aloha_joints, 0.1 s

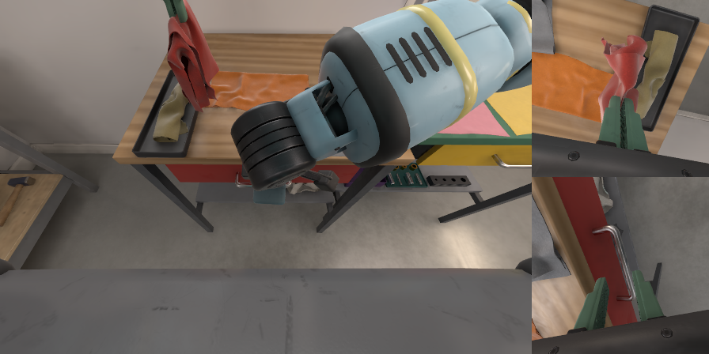R joints 145 12 -106 124 78 -78 26, 426 -8 778, 36 -1 -93, -93 6 -36, 30. L joints 154 17 -99 57 112 -104 41, 627 149 995, 0 1 -100, 0 100 1, 3. Torso joints 241. Base. Head 0 60. Camera 230 0 1123, 50 0 -87, 0 -100 0
[2.686, 0.296, -1.722, 1.001, 1.952, -1.812, 0.716, 0.03, 2.524, 0.213, -1.848, 2.157, 1.360, -1.368, 0.459, 0.27, 0.241, 0.000, 0.000, 0.000, -0.002, 1.046]

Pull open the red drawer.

[2.687, 0.295, -1.722, 1.000, 1.952, -1.812, 0.715, 0.00, 2.489, 0.177, -1.907, 2.167, 1.237, -1.369, 0.516, 0.27, 0.241, 0.000, 0.000, 0.000, -0.002, 1.044]
